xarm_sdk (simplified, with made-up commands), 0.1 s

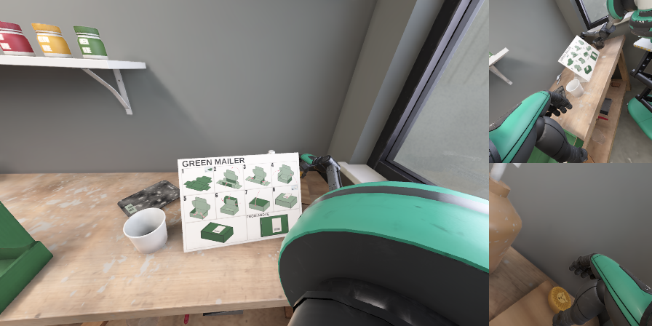R 357 -845 61, 35 -26 -90, 73 -52 44, 83, tips 15 -2 125, 21 96 126, 4 95 126, -12 96 122, -27 96 107. L 478 298 332, -7 -14 -99, -10 99 -14, 76, tips 15 -1 125, 21 -92 126, 4 -92 125, -13 -93 122, -28 -94 108. Base. Head -48 28. Camera 85 -68 524, 57 -65 -50, -74 -67 4
right.set_servo_cartesian([357.4, -845.3, 61.0, 154.1, 0.1, 54.4])
right.set_gripper_position(735)
right.move_thumb(14.8, -2.3, 124.9)
right.move_index(21.4, 96.2, 125.5)
right.move_middle(4.0, 95.4, 125.8)
right.move_ring(-12.3, 95.7, 121.8)
right.move_little(-27.5, 95.6, 106.8)
left.set_servo_cartesian([478.1, 298.3, 332.0, -172.1, -4.9, -174.8])
left.set_gripper_position(675)
left.move_thumb(15.1, -0.9, 124.7)
left.move_index(21.1, -92.1, 125.6)
left.move_middle(4.0, -92.1, 125.2)
left.move_ring(-12.7, -92.7, 122.0)
left.move_little(-27.6, -93.6, 107.6)
base.move(0.0, 0.0, 0.0)
head.move(-47.8, 28.1)

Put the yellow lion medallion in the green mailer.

right.set_servo_cartesian([355.4, -844.9, 59.3, 157.2, 0.0, 52.9])
right.set_gripper_position(850)
right.move_thumb(14.9, -12.6, 123.6)
right.move_index(21.3, 102.9, 125.5)
right.move_middle(4.1, 105.9, 125.7)
right.move_ring(-12.3, 104.1, 121.7)
right.move_little(-27.5, 103.7, 102.3)
left.set_servo_cartesian([478.2, 298.2, 332.0, -172.1, -4.9, -174.8])
left.set_gripper_position(674)
left.move_thumb(15.1, -1.0, 124.8)
left.move_index(21.1, -92.2, 125.6)
left.move_middle(4.0, -92.2, 125.2)
left.move_ring(-12.7, -92.9, 122.0)
left.move_little(-27.7, -93.1, 108.1)
base.move(0.1, 0.1, 0.0)
